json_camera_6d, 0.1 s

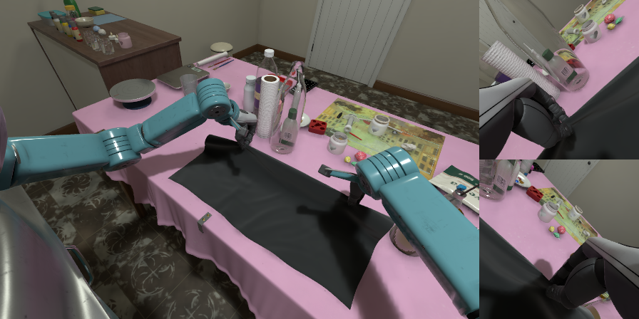R 277 93 569, -1 70 71, 60 -57 56, 0, tips 15 34 124, 17 47 124, 4 44 124. L 16 -49 707, -1 70 71, -61 56 -56, 0, tips 17 -36 123, 20 -50 124, 5 -46 125. Camera 541, 2 -71 -70
{"right": {"position": [0.277, 0.093, 0.569], "rotation": [-0.798, -0.435, 0.417, 0.602, -0.565, 0.564], "gripper": 0.000, "thumb": [0.015, 0.034, 0.124], "index": [0.017, 0.047, 0.124], "middle": [0.004, 0.044, 0.124]}, "left": {"position": [0.016, -0.049, 0.707], "rotation": [0.795, 0.436, -0.421, -0.606, 0.564, -0.561], "gripper": 0.000, "thumb": [0.017, -0.036, 0.123], "index": [0.020, -0.050, 0.124], "middle": [0.005, -0.046, 0.125]}}

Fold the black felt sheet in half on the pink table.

{"right": {"position": [0.258, 0.103, 0.543], "rotation": [-0.792, -0.437, 0.426, 0.610, -0.582, 0.538], "gripper": 0.000, "thumb": [0.017, 0.052, 0.117], "index": [0.020, 0.035, 0.119], "middle": [0.005, 0.040, 0.122]}, "left": {"position": [-0.002, -0.042, 0.683], "rotation": [0.791, 0.441, -0.425, -0.612, 0.583, -0.535], "gripper": 0.000, "thumb": [0.017, -0.052, 0.117], "index": [0.020, -0.042, 0.120], "middle": [0.005, -0.041, 0.122]}}
